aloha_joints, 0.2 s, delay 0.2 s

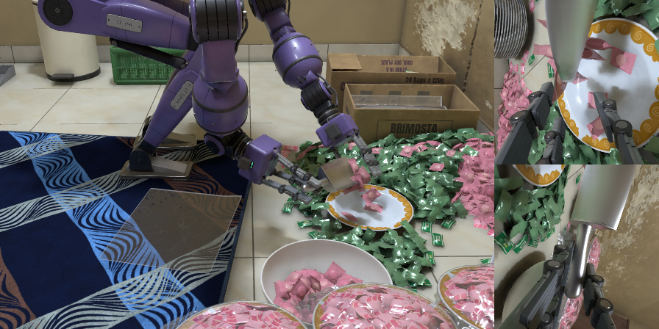R joints 44 58 -81 81 -48 -90 63, 418 -459 165, 82 -50 -28, 27 -9 96, 19. L joints 76 -1 -63 37 -22 -13 0, 581 -296 106, 47 -58 -66, -77 9 -63, 48. Torso joints 19. Camera 276 -1444 745, 0 88 -47, 100 0 0
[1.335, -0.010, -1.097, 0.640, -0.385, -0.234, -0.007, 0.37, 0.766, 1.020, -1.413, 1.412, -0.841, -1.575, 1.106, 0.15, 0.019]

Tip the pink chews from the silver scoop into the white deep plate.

[1.345, -0.098, -1.046, 0.550, -0.463, -0.228, 0.013, 0.37, 0.766, 1.020, -1.413, 1.412, -0.842, -1.576, 1.108, 0.00, 0.019]
